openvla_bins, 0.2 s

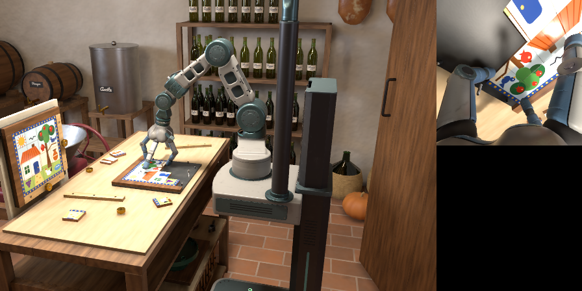R -257 55 1686, -19 90 39, -95 -27 16, 79, tips 0 -50 158, 124 0 138, 0 48 157, -124 0 138. Base. Camera 1510, 0 -94 -35

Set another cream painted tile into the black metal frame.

131 127 127 128 129 125 122 128 128 128 128 128 128 128 128 128 128 128 128 128 128 128
